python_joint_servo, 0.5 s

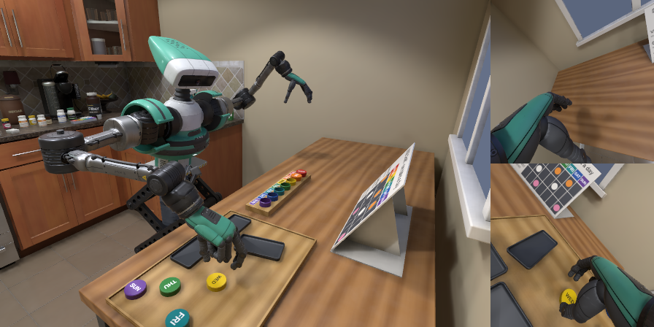R joints 84 90 -76 95 96 -52 -9, 514 -475 57, 0 0 -100, 98 22 0, 50, tips 15 14 124, 24 80 126, 7 79 125, -10 40 66, -22 39 60. L joints 124 85 -72 112 78 -104 45, 430 421 309, 1 0 -100, -91 -42 -1, 96, tips 15 12 123, 21 -106 124, 4 -106 125, -13 -107 122, -28 -104 102. Torso joints 210. Base. Camera 776 -893 464, -41 85 -34, 90 43 0
right.servo_j([1.461, 1.570, -1.328, 1.661, 1.668, -0.902, -0.164])
right.gripper.move(0.050)
right.move_thumb(0.015, 0.014, 0.124)
right.move_index(0.024, 0.080, 0.126)
right.move_middle(0.007, 0.079, 0.125)
right.move_ring(-0.010, 0.040, 0.066)
right.move_little(-0.022, 0.039, 0.060)
left.servo_j([2.160, 1.486, -1.256, 1.952, 1.367, -1.808, 0.779])
left.gripper.move(0.096)
left.move_thumb(0.015, 0.012, 0.123)
left.move_index(0.021, -0.106, 0.124)
left.move_middle(0.004, -0.106, 0.125)
left.move_ring(-0.013, -0.107, 0.122)
left.move_little(-0.028, -0.104, 0.102)
torso.move(0.210)
base.move(0.000, 0.000, 0.000)

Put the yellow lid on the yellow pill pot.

right.servo_j([1.449, 1.568, -1.322, 1.571, 1.732, -0.907, -0.276])
right.gripper.move(0.051)
right.move_index(0.023, 0.080, 0.125)
right.move_little(-0.021, 0.039, 0.060)
